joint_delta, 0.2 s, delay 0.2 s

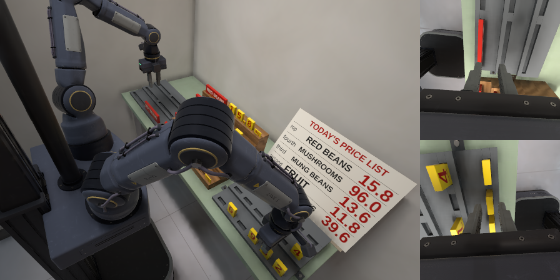R joints 38 29 -2 94 -21 46 -117, 391 -496 49, 0 0 -100, -100 -1 0, 27. L joints 15 15 3 106 -24 58 -89, 409 329 156, 0 0 -100, 100 1 0, 27. Torso joints 541. Base. Camera 26 -630 737, 45 59 -67, 83 -55 8

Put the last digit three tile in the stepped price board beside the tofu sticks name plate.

R498548478503502445499500 L500501500501500498500500 T501 B500500500
